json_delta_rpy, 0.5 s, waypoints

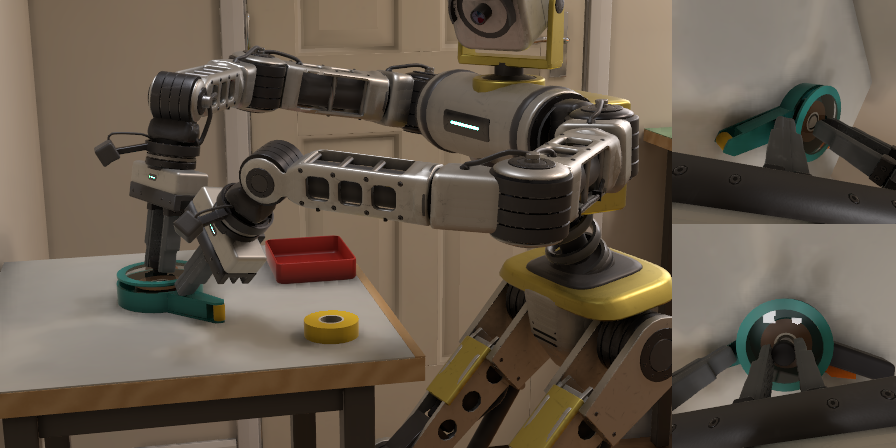R 567 0 53, 18 4 -98, 23 -97 0, 24. L 556 73 40, 33 -59 -74, 8 -77 64, 0. Base. Camera 955 1322 445, -42 -87 -25, -90 44 -2

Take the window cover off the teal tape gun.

{"right": {"position": {"x": 2.1, "y": -0.5, "z": 22.6}, "rotation": {"roll": 0.0, "pitch": 0.3, "yaw": -0.1}, "grip": 0.00}, "left": {"position": {"x": 0.3, "y": -0.5, "z": -23.8}, "rotation": {"roll": 1.5, "pitch": 1.3, "yaw": 0.2}}, "base": {"forward": -0.1, "left": 0.0, "turn_left": 0.0}}
